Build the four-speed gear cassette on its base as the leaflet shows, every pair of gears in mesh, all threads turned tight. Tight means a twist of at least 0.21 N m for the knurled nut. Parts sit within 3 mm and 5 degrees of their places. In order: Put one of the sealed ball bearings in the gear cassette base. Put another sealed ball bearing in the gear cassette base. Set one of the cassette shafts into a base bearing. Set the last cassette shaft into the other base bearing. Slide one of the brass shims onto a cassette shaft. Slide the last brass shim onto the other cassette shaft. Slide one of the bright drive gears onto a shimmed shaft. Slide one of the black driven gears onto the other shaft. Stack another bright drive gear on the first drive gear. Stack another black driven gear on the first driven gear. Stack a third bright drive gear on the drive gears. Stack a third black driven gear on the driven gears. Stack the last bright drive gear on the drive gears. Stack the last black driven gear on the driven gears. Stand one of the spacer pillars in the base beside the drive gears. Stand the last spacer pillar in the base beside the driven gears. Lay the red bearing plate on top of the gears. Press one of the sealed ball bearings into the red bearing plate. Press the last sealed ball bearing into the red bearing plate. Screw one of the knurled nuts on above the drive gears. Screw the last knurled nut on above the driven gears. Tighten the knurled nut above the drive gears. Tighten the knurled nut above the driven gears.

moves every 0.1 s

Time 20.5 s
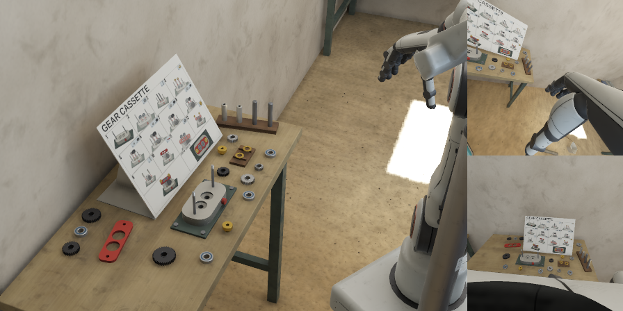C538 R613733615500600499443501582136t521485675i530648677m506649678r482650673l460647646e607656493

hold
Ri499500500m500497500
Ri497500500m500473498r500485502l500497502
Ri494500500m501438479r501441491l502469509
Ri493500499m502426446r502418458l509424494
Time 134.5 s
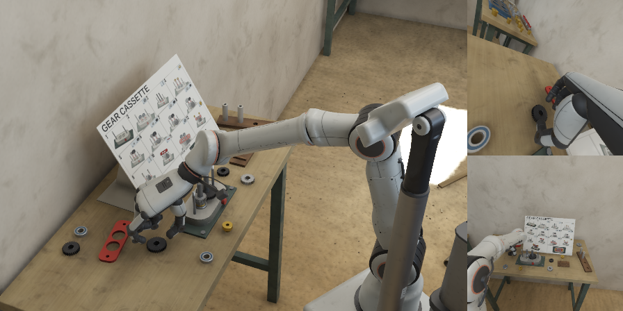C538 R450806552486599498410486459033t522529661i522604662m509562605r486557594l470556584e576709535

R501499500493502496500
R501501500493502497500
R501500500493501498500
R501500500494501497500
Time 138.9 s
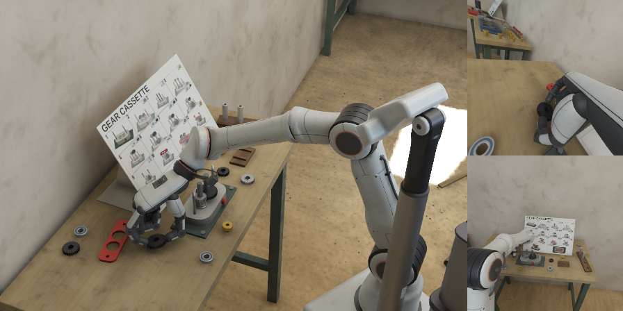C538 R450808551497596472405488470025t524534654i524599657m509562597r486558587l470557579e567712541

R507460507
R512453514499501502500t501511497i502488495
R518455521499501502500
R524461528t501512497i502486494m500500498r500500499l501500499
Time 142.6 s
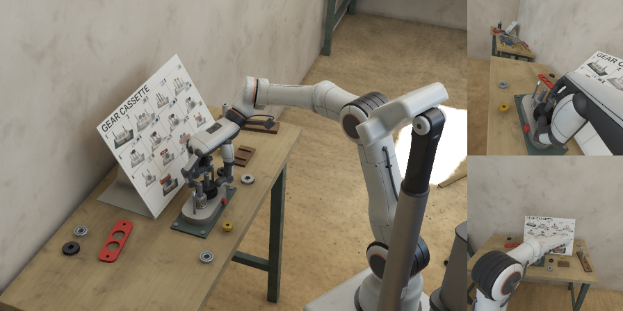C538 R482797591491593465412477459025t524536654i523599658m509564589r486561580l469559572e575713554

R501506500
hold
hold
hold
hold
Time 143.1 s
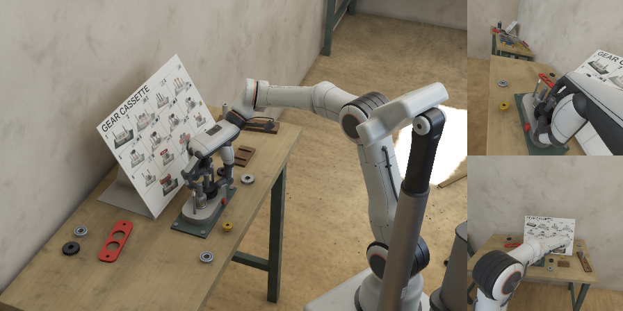C538 R482799591491593466412476459025t524536654i523600658m509564589r486561580l469559572e575714555

hold
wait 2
R501498499t500508498i502489495
R501496499t499500500i500499500
R501495500t500499500i500501502
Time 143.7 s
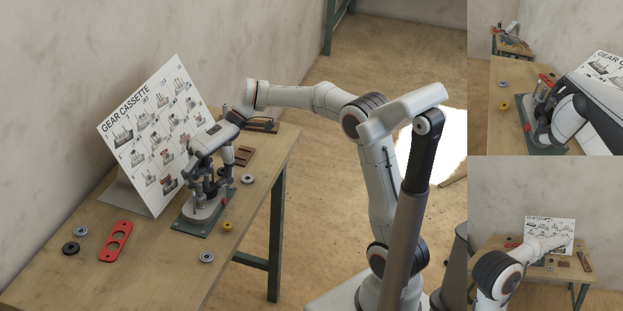C538 R482798591491593466412477459026t524535654i523600658m509564589r486561580l469559572e575713554

R501493500t500498500i499502504
R501490499t500498500i499503505
R502486499t498496505m500499505r500498503l501498503
R504477501500501499500t498496505i500501499m500498510r500497505l500499505
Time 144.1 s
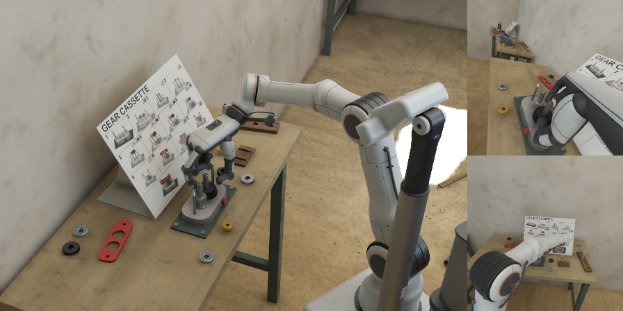C538 R482793591491593466412477459031t523531657i522603663m509563593r486560582l469558574e576713553

R507470505500502499500m500498511r500496506l502496506
R518469515500504499500m500499508r500498508l501498507
R529475524501506498500i500501500m500500505
R535486530501507498500m500500503r500501505l500501504
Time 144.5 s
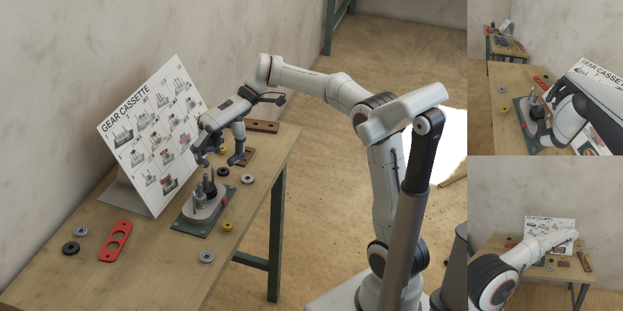C538 R491781599491594467408479466032t522530659i522603661m509562604r486557591l469555582e581711551

R537498531501506498500r500500503l501500502
R536512531501506497500m500500501r500500503l501500502
R533524529501506497500
R526535523501506497500
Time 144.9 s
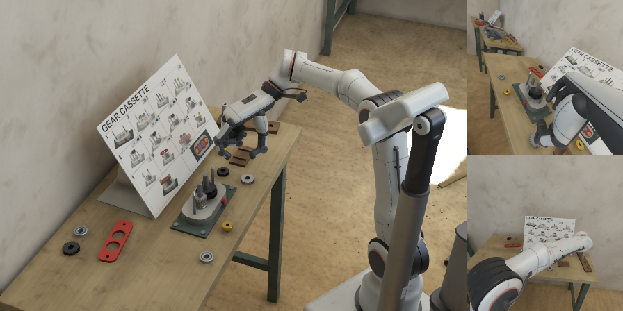C538 R506788612490595469405482475032t522529659i522604661m509562605r486557594l470555584e585711553

R519542516501506497500
R511543508501506497500
R507540504502506498500
R503529501
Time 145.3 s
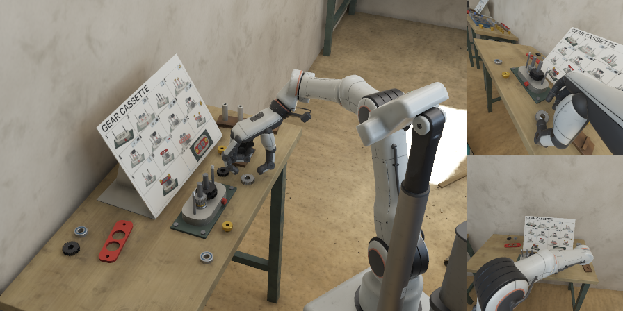C538 R510806615491595471403485483032t522529659i522604661m509562605r486557594l470555584e585712556

R501517500501501499500
R501508499501501499500
hold
hold
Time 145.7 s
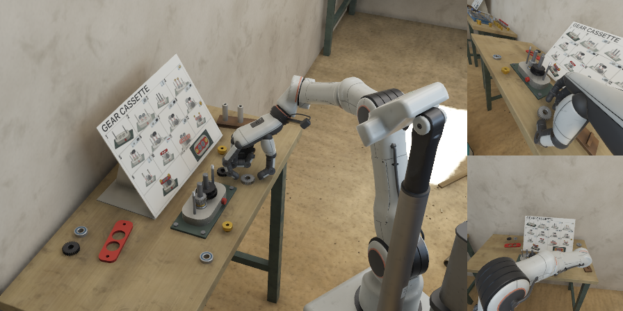C538 R510809615491595472402486484032t522529659i522604661m509562605r486557594l470555584e585712557

hold
R500499500
hold
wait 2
R501502499t501504495i501496495
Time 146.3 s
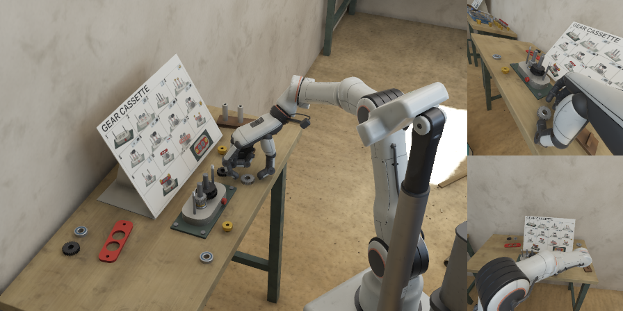C538 R510809616491596472402486484032t522530659i522603661m509562605r486557594l470555584e585712557

R500506499t500505499i500496499m500500499r500500499l500500499
R500508500t501501497i501499497m500500501r500499500l501500500
R500507500t500500501i500499499m499500500r500500499
R501504499t500507499i501492497m500500497r500500497l500501498
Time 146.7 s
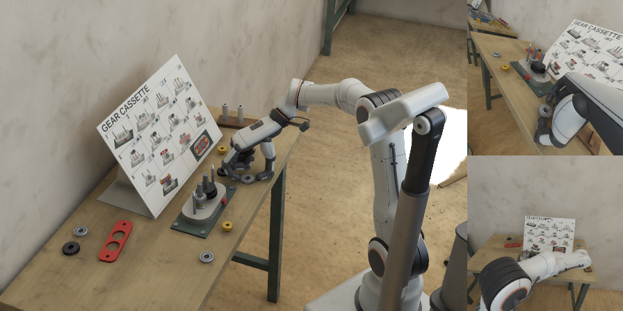C538 R510812616491596472402486484027t523533656i523600658m509562605r486557594l470555584e584713558

Rt499500500i500501500m500500501r500500501l500500501
Rt500499498i500502499m500500502r500500501l500500501
Rm500500502
Rt501502500i501496500
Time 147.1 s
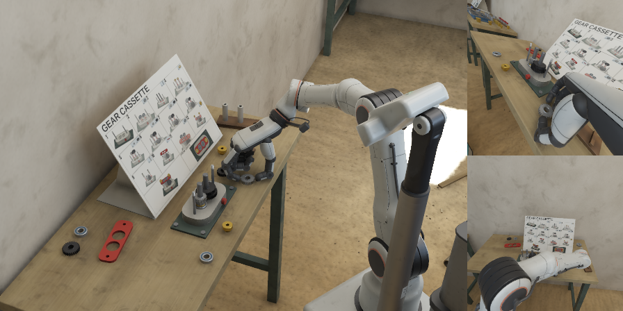C538 R510812616491596472402486484024t523535654i524600656m509562606r486557594l470555585e584713558

R501501500t501505501
Rt501505501i501495500
Rt500501501i500498500
Rt499502499i500495498m500500498r500500498l501500499
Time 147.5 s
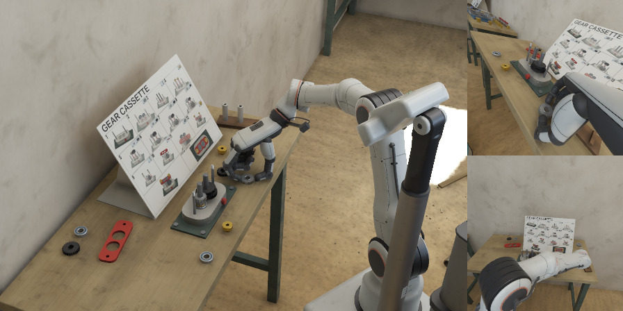C538 R510812616491596472402486484019t524538655i524595657m509562606r486557594l470556584e584713558

Ri500496498m500500496r500500497l501500497
Rt500503499m500500496r500501497
R501501499i501496499r500501497l500501498
Rt500504499m500500498l500501498
Ri501495499m500500498r500500498
R501500499
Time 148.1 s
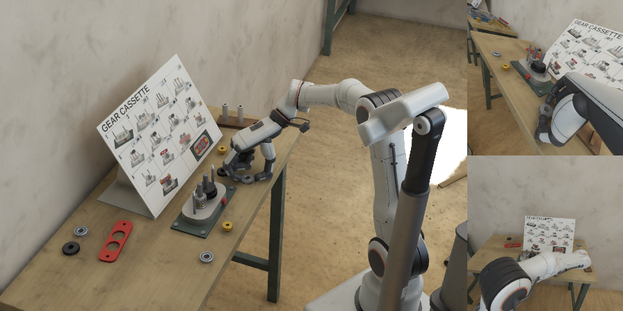C538 R510813616491596472402486484019t524538654i524595656m509562600r486558589l470557580e584713558

R501499499t500505499i500493498m500500498r500501498l500500498
R501498499t501507498i501492497m500500498
R501496499m500500498r500501498
R500493500t500508498i501491497m500501497r499501497l501501498
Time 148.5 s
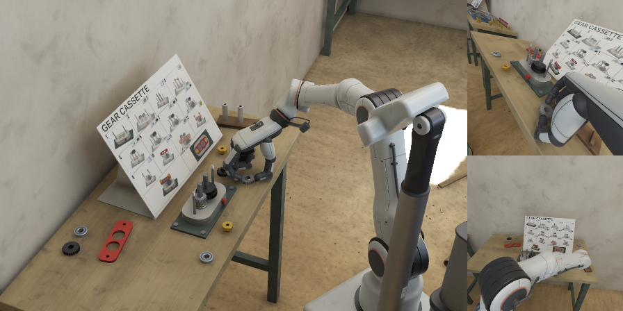C538 R510812616491596472402486484019t525538654i524594657m509562598r486559587l469557578e584713558

R500489500i501492497m500500496r499501496l501501497
R500484498500499501500m500500496r500501496l501501497
R498474496t500509497i501491496m500500496r500501496l500501497
R494464493500499501500t501511497i502489496m500501496r500501497
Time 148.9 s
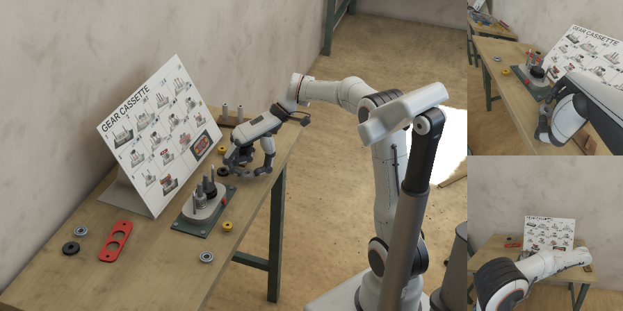C538 R509805615491595472403485483019t524538655i524594657m509562592r486560582l470558574e585712556

R488459485500498500500t501511496i502488495l500501498
R482460478500497500500t501512496m500501499
R477464473i502487495l501500500
R474470469499498501500t500513495i502486494m500500501
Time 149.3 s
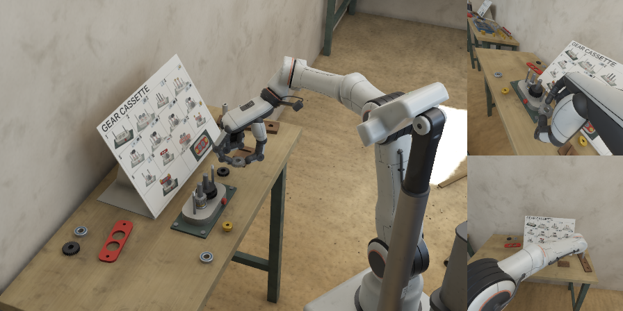C538 R502789607491596472403485480019t524539655i524594657m509564590r486560580l469559573e586709548

R471476466499498501500t500514495r500500501
R469481466499498501500i503485494l500500501
R468486465499498502500t501515494i503485493
R468490464499498502500
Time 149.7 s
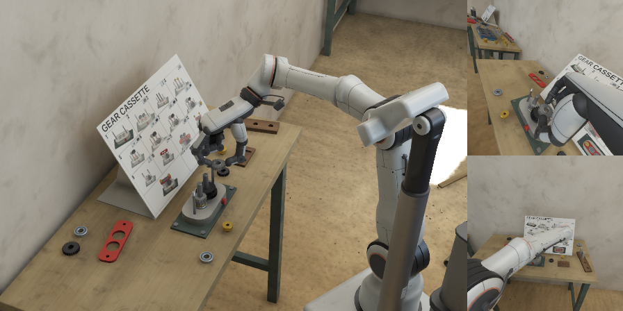C538 R490781594492595471404485477019t524539655i524594657m509563591r486560581l469559574e586708542

R473497468t501516494i503484493r499501499l501500499
R479502475500499502500
R489507486t501517494i503482492m500500499r500501498
R496509495
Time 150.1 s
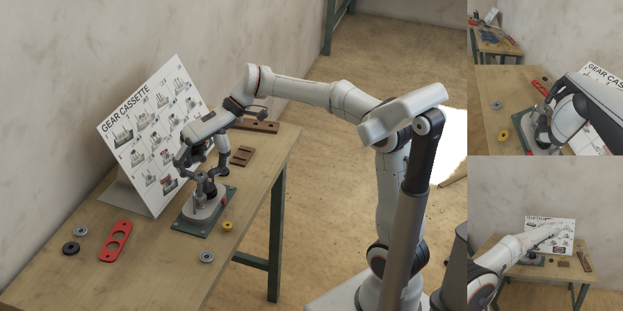C538 R478781581492595471405484474019t524539655i525594657m509563591r486561580l469559573e584708540

R500506500
hold
hold
hold
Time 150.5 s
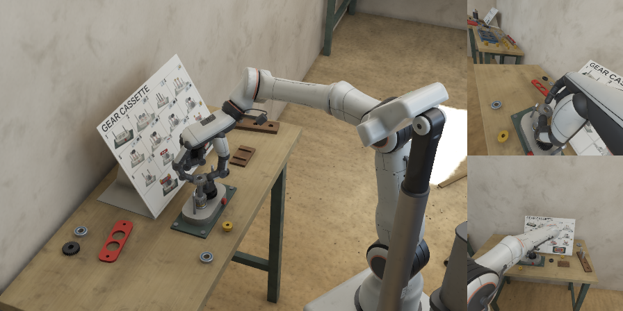C538 R478782581491595471405483475019t524539655i525594657m509563590r486561580l469559573e584708540

hold
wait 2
R501501501499500499500
R500504502498500498500
R500506502498500498500
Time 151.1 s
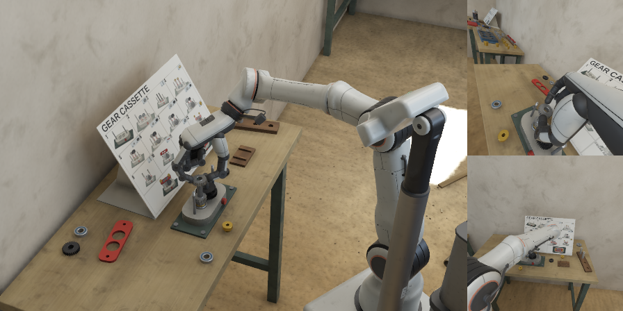C538 R477783581492595469404484475019t524539655i525594657m509563590r486561580l469559573e583708541

R501507501
R501512500
R502517499
R502520499
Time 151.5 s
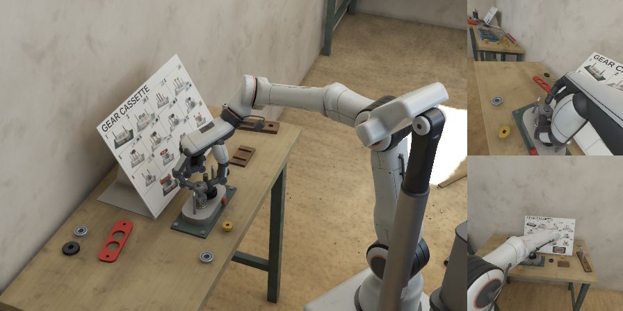C538 R478790581493595469404485475019t524539655i525594657m509563590r486561580l469559573e582709543

R501518500
R501513500
R501507500t501516494i502484493m500501499l500501499
Rt501514495i502486494
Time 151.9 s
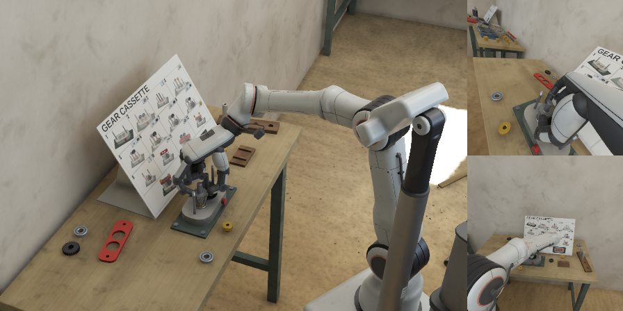C538 R477795581493595468404485475019t524539655i524594657m509564589r486561580l469560572e581709544

Rt501512495i502488494
R502500499t500514495i502486494
Rt500512495i502488494
Rt500513495i502487494
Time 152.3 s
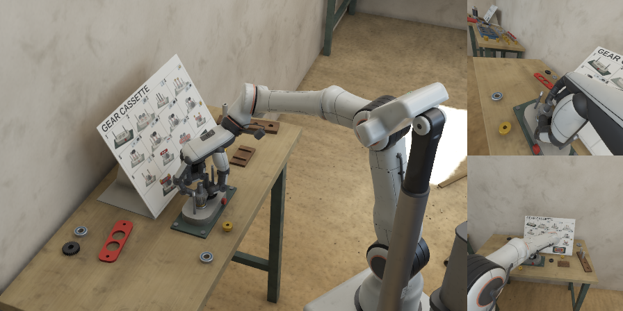C538 R478795581493595469404485475020t524539654i524594657m509564589r486561579l469560572e581709544

R501500500t501515494i503485493
Rt500512496i502487495
Rt500514495i502486494
Rt501516494i503484493
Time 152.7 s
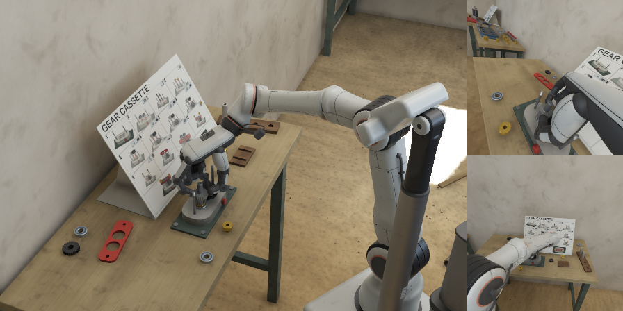C538 R478795581493595469404485475020t524539655i524594657m509564589r486561579l469560572e581709544

Rt501517493i503482492
Rt500513495i502487494
Rt500504498i500495498
R501499500t500499500i500501500
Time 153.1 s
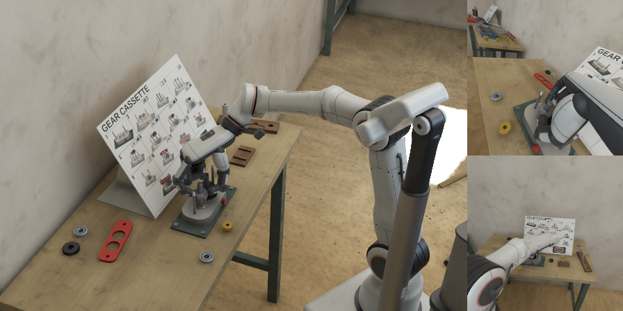C538 R478795581493595469404485475020t524538654i524594657m509564589r486561579l469560572e581709544

R501498500t500498500
R501497500t500498500i500502500
R501492500t500497500i500503500
R501488499t499495501i499506500m500499504r500499502l500499502
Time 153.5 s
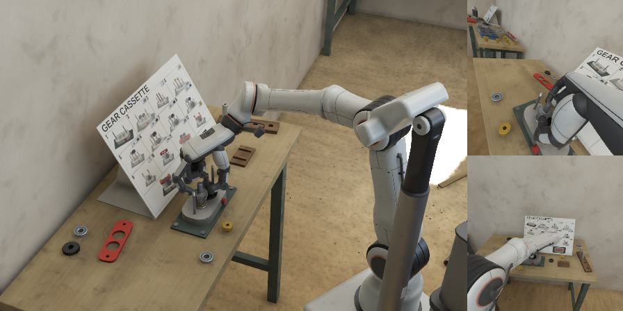C538 R478793581493595469404485475024t524535654i524598657m509564589r486561579l469560572e581709543

R501485495500501500500t499496500m500499508r500499505l501496504
R500485489500503500500t499498500m500499508r500498505l501498505
R496487477500506500500i500500499m500500508r500498509l501498508
R490490466500509500500m500499507
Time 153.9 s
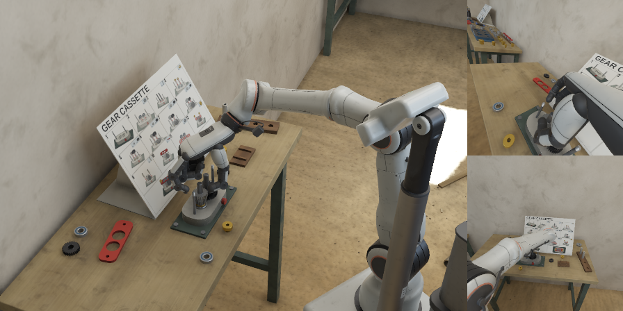C538 R477789576492595469403485480029t523532655i523601657m509563599r486558587l469557578e585707538

R478493462500511500500m500499506r499501505l501499506
R466496466500511500500m500499504r500500503l501500503
R458500475500511500500
R454502483501512501500l500500501
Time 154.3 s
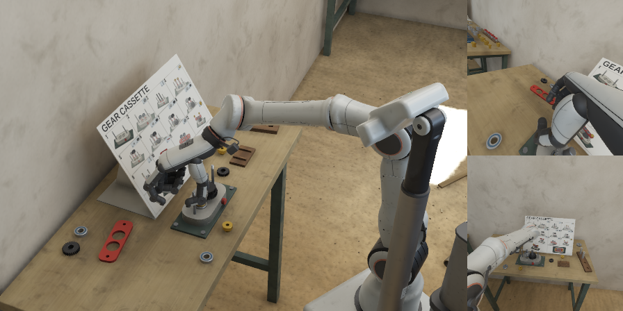C538 R462787562488595471401487496028t523532655i523601656m509562605r486558593l470556584e586707533

R452504488501513501500r500499501
R451505490500512501500
R451507491500512501500
R452508491501513502500
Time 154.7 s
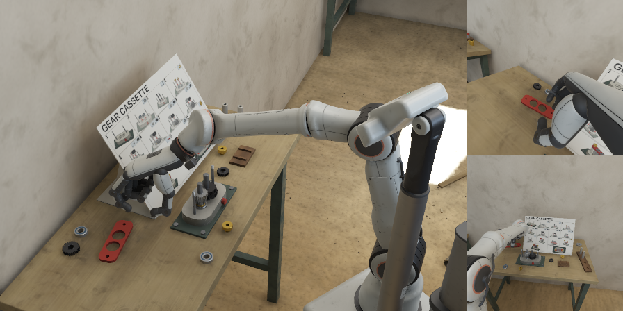C538 R441790558485595473402488514028t523532655i523601656m509562605r486557594l469556585e576709535

R451509490501513502500
R452510489501512501500
R453512488502512501500
R453514486502513502500
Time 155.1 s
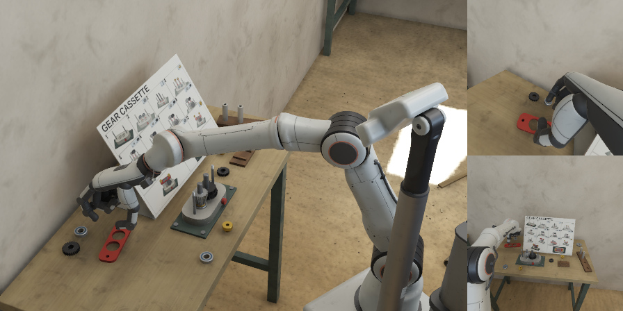C538 R416796553480596478407489534028t523532655i523601656m509562605r486557594l469556585e561714536

R454516486501512502500
R456518487501512501500
R461522490501512501500
R469523494501510502500
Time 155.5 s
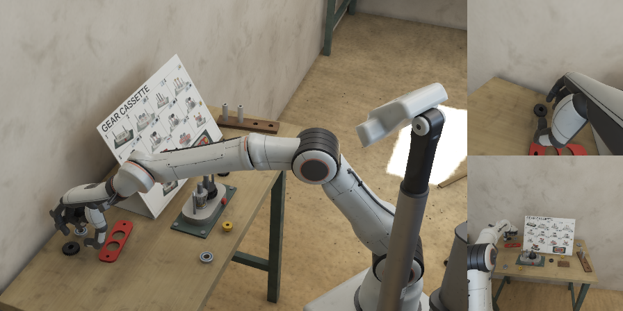C538 R398805548477596482414489549028t523532655i523601656m509562605r486557594l469556585e545723533

R482520498501506502500
R493515501501503501500
R499507501501502501500
hold
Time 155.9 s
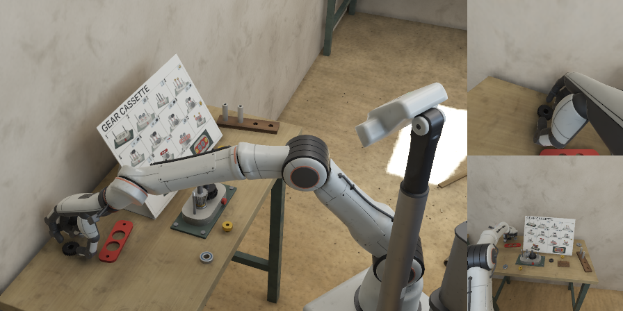C538 R394810548476596484416487553028t523532655i523601656m509562605r486557594l469556585e540728533

hold
hold
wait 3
R501501501
R501504501
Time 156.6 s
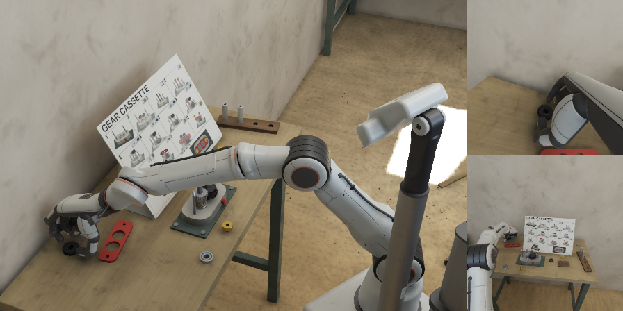C538 R394810548475596485416487553028t523532655i523601656m509562605r486557594l469556585e540728533

R501505501
R501504500
R501502500
hold
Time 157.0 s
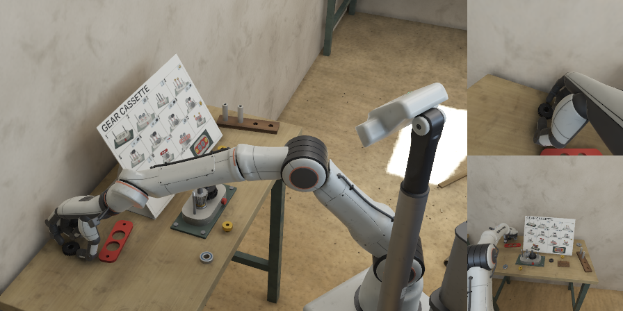C538 R394812548475596484416487553027t523532654i523601656m509562605r486557594l469556585e539728533

hold
R502501500t501507500i501495500
hold
R501501500i500495500
Rt500501500i500498499
